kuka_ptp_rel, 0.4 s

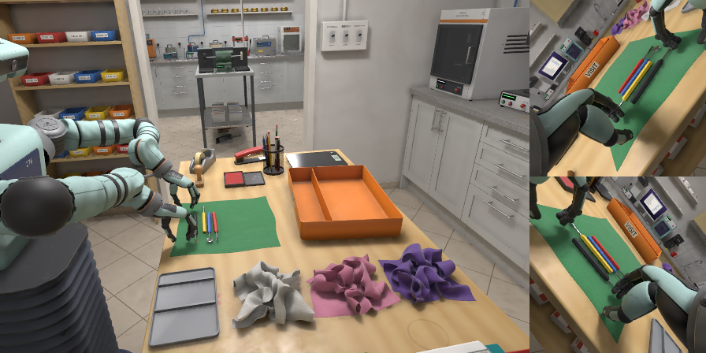R joints 103 56 -95 123 -153 77 -108, 492 -81 934, 5 1 -100, 98 17 5, 24, tips 13 21 105, 17 58 105, 3 58 105. L joints 75 53 -63 123 75 -100 106, 493 89 936, 5 -1 -100, -98 17 -5, 24, tips 13 -21 105, 18 -58 106, 4 -58 105. Torso joints 214. Base. Camera 625 -868 1448, 11 90 -41, 99 -13 -3

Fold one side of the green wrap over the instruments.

R: PTP_REL {A1 -0.62, A2 -0.49, A3 -0.31, A4 -0.25, A5 -0.91, A6 -0.10, A7 0.52}
R: GRIP(23.9)
L: PTP_REL {A1 -0.86, A2 -0.33, A3 -0.30, A4 -0.38, A5 -1.36, A6 0.64, A7 -0.38}
L: GRIP(23.8)
